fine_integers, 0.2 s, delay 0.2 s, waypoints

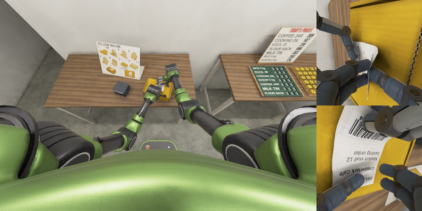R 674 -18 102, 13 59 -80, -11 81 58, 21, tips 0 -16 142, 12 23 146, -12 23 146. L 597 -9 110, 76 -23 -61, -59 18 -79, 0, tips 0 6 144, 12 -5 146, -12 -5 146. Base. Head 0 66. Camera 91 -1 911, 41 0 -91, 0 -100 0
67408,-1786,10206,-915,28388,9275,2123,0,-1556,14223,1152,2260,14616,-1152,2294,14628,59693,-921,10968,-14496,19493,-9539,0,0,602,14381,1152,-542,14584,-1151,-522,14583,0,0,0,7,11516

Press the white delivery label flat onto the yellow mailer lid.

67234,-1589,9411,-895,28475,9441,3603,0,-3081,14729,1152,2325,14625,-1151,2346,14636,59767,-911,10904,-14433,19398,-9688,0,0,-1448,13231,1151,1559,13383,-1152,1479,13483,17,2,5,1,11514
